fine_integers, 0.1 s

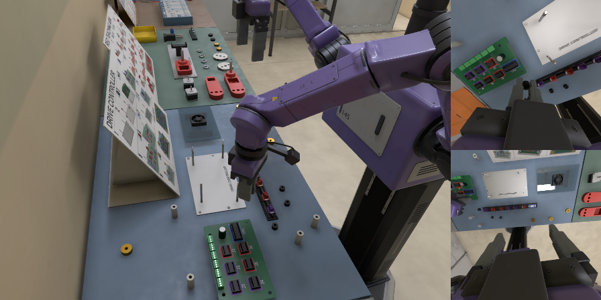R 382 -187 359, 0 0 -100, 0 -100 0, 94. L 472 72 122, 0 0 -100, -71 -71 0, 15. Base. Camera 707 562 696, -26 -72 -64, -95 32 3
38159,-18675,35892,-31410,-27,-5,9400,47246,7220,12199,-29015,12020,47,1511,0,0,0

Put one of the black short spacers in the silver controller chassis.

38143,-18656,35902,-31403,-27,-16,9400,46640,1861,11088,-31098,4723,70,21,3,0,0
